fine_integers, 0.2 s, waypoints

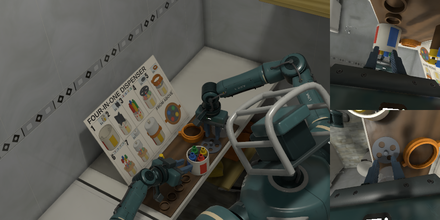R 519 -189 65, -1 0 -100, 92 39 -1, 30. L 464 -3 87, 8 -89 -44, 100 10 -1, 30. Base. Camera -467 706 1450, 60 -42 -68, -64 -76 -9
51877,-18927,6468,-17312,-26167,121,2956,46357,-323,8740,14500,16032,-9068,3013,0,0,0

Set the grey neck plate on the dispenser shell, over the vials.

51857,-17926,5668,-17316,-26156,49,2956,46343,227,7602,13287,15335,-9499,3013,0,2,1
